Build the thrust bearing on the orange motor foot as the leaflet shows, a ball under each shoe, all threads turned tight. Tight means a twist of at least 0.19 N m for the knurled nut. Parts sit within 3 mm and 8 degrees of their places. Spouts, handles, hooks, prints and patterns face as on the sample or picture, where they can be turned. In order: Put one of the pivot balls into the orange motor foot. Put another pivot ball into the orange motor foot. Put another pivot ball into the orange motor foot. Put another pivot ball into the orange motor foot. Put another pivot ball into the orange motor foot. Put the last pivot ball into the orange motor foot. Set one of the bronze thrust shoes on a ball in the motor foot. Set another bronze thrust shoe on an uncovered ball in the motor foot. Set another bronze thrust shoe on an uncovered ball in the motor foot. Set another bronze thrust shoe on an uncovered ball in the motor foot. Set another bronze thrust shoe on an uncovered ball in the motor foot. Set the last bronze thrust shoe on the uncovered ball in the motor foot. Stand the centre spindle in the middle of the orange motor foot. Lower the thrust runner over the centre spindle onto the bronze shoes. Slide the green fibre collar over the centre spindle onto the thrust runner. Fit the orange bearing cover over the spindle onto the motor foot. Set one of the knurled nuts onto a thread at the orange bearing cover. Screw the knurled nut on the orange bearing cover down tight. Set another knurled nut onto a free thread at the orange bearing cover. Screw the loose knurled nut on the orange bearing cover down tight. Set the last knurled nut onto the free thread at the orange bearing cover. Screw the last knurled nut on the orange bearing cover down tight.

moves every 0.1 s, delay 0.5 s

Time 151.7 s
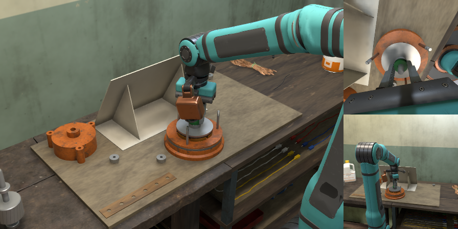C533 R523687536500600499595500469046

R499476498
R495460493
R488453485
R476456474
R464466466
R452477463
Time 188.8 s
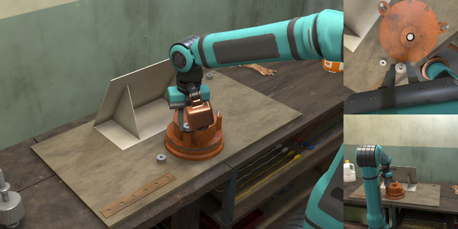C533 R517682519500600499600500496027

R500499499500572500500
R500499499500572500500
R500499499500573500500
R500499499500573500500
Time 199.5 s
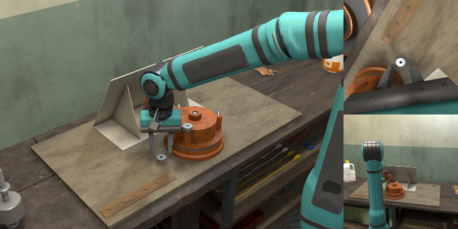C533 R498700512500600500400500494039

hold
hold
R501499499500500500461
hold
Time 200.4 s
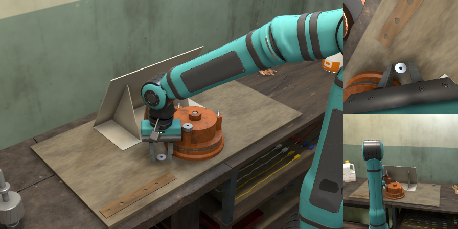C533 R498706512500600500400500494027

R503450501500488500500
R506438503500483500500
R510433506500480500500
R520439512500479500500
R532452520500479500500
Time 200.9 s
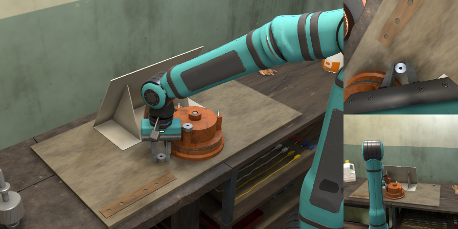C533 R498703512500600500400500492027

R544470527500480499500
R552484532500480499500
R556494535500480499500
R558499537500479500500
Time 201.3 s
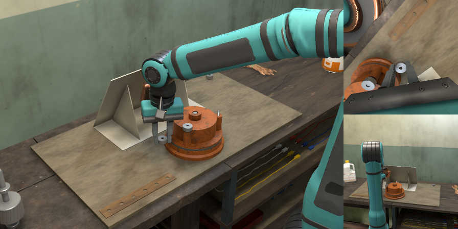C533 R500684513500600500404500474027

R559502537501479500500
R558504537501479499500
R551506532501482499500
R540508525501486499500
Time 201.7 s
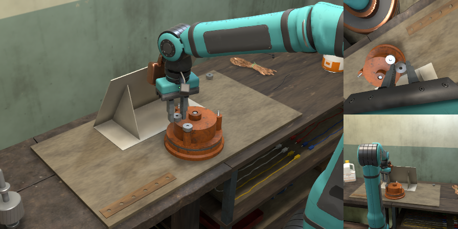C533 R514674522500600500412500452027

R525507515501491499500
R513505507
R505502502
hold
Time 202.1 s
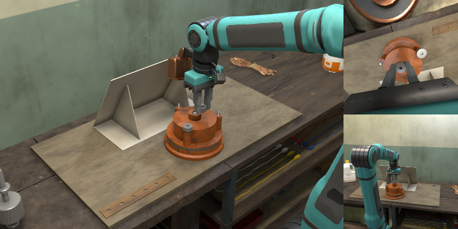C533 R532674534499600499426499432027

R501499500
hold
hold
R501501500
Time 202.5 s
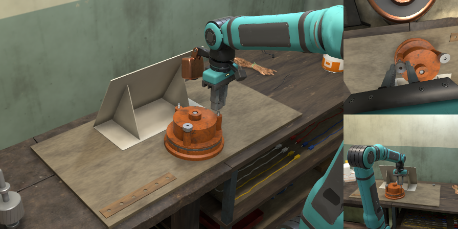C533 R540676540500600500434500425027

R501504500500500501500
R501508499
R500509499
R500509499
R500507499
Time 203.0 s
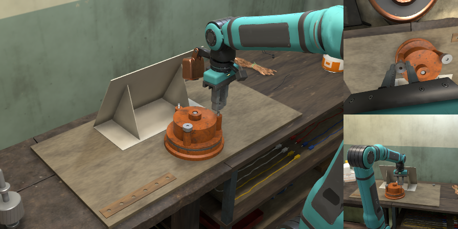C533 R541677540500600500434500425027

R501505499
R501503499
hold
hold
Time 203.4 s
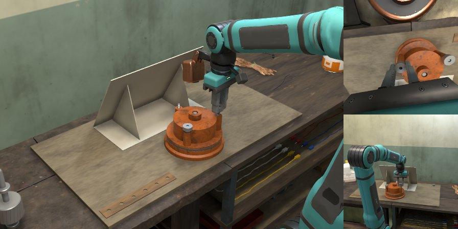C533 R541680540500600500434500425027

hold
R500499500500522500500
R500500500500544500500
R500500500500563500500
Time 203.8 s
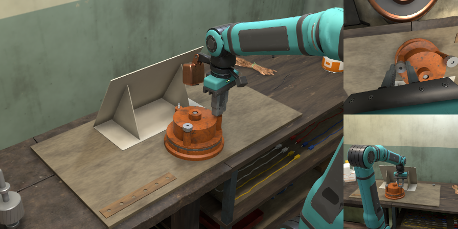C533 R541681540500600500434500425027

R500499499500568500500
R501498500500569500500
R501498500500570500500
R501498500500570500500
R501498500500570500500
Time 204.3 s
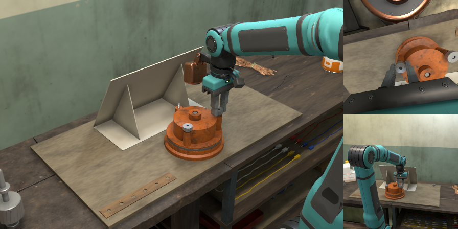C533 R541682540500600500416500446027

R501498500500570500500
R501498500500570500500
R501499500500570500500
R501499500500570500500
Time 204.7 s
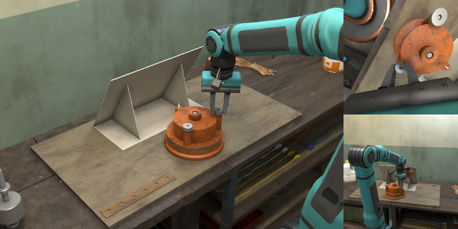C533 R541682540500600500403500523027

R501498500500570500500
R501498500500570500500
R501498500500570500500
R501498500500566500500
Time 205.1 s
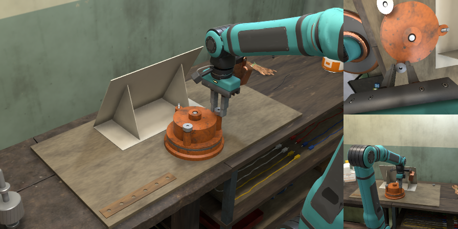C533 R541682540500600500449500586027

R501498500500547500500
R501498500500526500500
hold
hold
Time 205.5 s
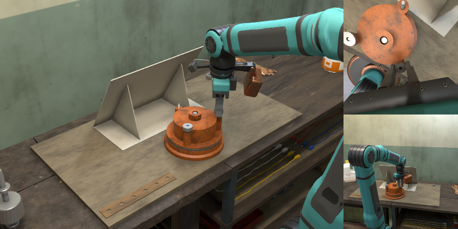C533 R541682540500600500526500597027

hold
hold
R501499500500476500510
R501499500500453500508
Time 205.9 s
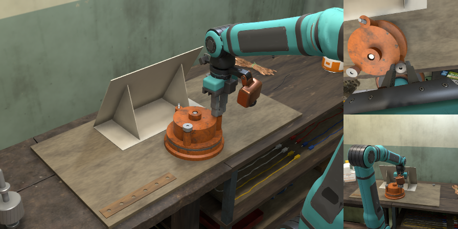C533 R541682540500600500570500571027

R501499500500433500500
R501499500500428500500
R500499499500427500500
R500499499501427500500
R500499499501427500500
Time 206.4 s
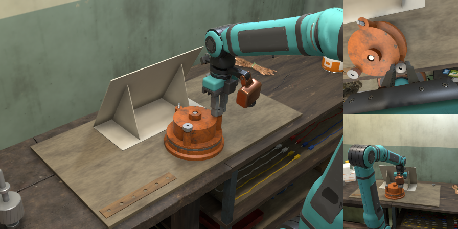C533 R541682540500600500563500578036

R500499499501427500500
R500499499500427500500
R500499499500427500500
R501499499500427500500
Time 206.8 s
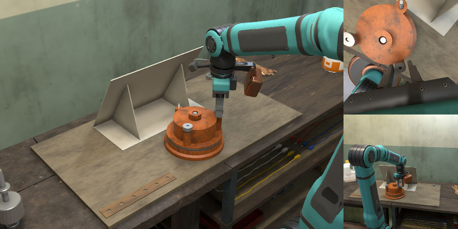C533 R541682540500600500487500599036

R501499499500428500500
R501499499500428501500
R501499499500427501500
R501499499500427501500
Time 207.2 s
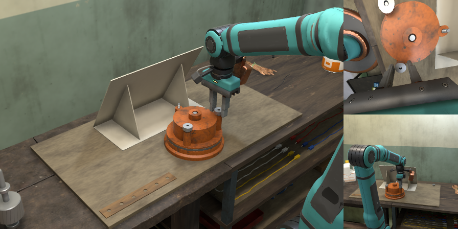C533 R541682540500600500417500556035

R501499499500427500500
R500499499500427500500
R500499500500427500500
R501499500500427500500
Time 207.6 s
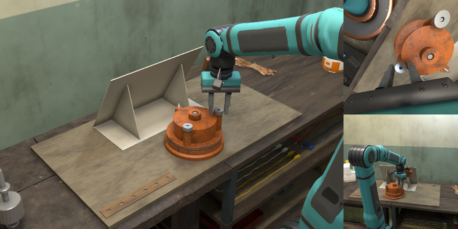C533 R541682540500600500403500477035

R501499500500427500500
R501499499500427500500
R501499499500428500500
R501499499499428500500
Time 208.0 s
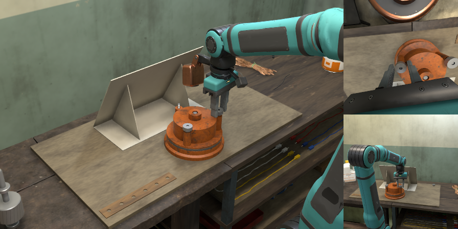C533 R541682540500600500452500412035

R501499500499427500500
R500499500499427500500
R500499500500427500500
R500499499500427500500
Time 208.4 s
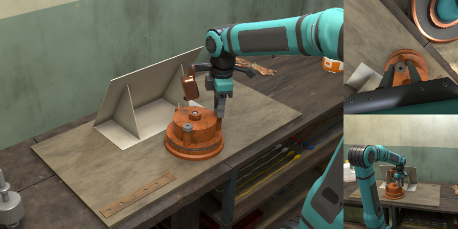C533 R541682540500600500533500406035

R500499499500431500500
R501499500500450500500
R501499500
hold
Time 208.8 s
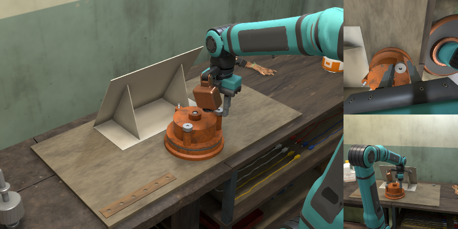C533 R541682540500600499592500461035

hold
R500499499
hold
R500499499500512500484
